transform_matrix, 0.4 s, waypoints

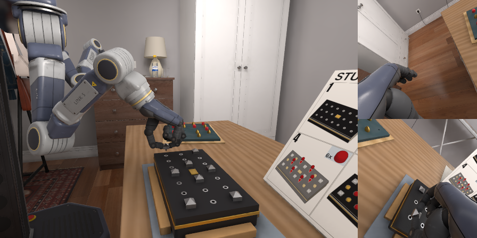R 332 -519 66, 0 0 -100, 96 -29 0, 5, tips 18 32 107, 18 59 108, 7 45 63, -10 43 56, -22 42 50. L 402 175 194, 0 -1 -100, -100 0 0, 96, tips 15 12 123, 21 -106 124, 4 -106 125, -13 -107 122, -28 -104 102. Base. Camera 108 -942 248, 51 83 -21, 85 -52 0
right matrix: 0.291 0.957 -0.001 0.332 0.957 -0.291 0.001 -0.519 0.000 -0.002 -1.000 0.066; gripper: 0.005; thumb: 0.018 0.032 0.107; index: 0.018 0.059 0.108; middle: 0.007 0.045 0.063; ring: -0.010 0.043 0.056; little: -0.022 0.042 0.050
left matrix: -0.003 -1.000 0.004 0.402 -1.000 0.003 -0.013 0.175 0.013 -0.004 -1.000 0.194; gripper: 0.096; thumb: 0.015 0.012 0.123; index: 0.021 -0.106 0.124; middle: 0.004 -0.106 0.125; ring: -0.013 -0.107 0.122; little: -0.028 -0.104 0.102
base: 0.000 0.000 0.000

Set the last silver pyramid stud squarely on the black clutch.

right matrix: 0.278 0.961 -0.001 0.332 0.961 -0.278 0.000 -0.519 -0.001 -0.001 -1.000 0.053; gripper: 0.000; thumb: 0.019 0.040 0.103; index: 0.019 0.052 0.104; ring: -0.011 0.043 0.055; little: -0.021 0.041 0.051
left matrix: -0.003 -1.000 0.005 0.402 -1.000 0.003 -0.013 0.175 0.013 -0.005 -1.000 0.194
